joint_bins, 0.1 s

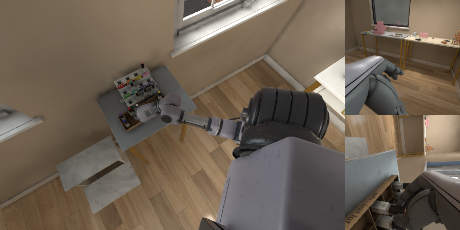R joints -15 16 108 36 -39 -83, 457 -323 873, 63 -32 -71, 45 89 0, 13, tips 15 32 125, 22 60 126, 5 60 126, -11 40 66, -27 38 59. L joints 4 5 105 -40 -75 103, 514 413 1033, 63 9 -77, 4 -100 -9, 96, tips 15 12 123, 26 -105 124, 5 -106 125, -16 -106 122, -40 -102 103. Torso joints 645. Base. Camera 181 -55 1654, 14 -37 -92, -94 -35 0

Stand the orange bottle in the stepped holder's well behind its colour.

128 128 128 128 128 128 0 128 131 128 128 126 128 128 129 128 128 128 128 128 128 128 128 128 128 128 128 128 255 128 128 128 128 128 128 128 128 128 128 128 128 128 128 128 128 128 128 128
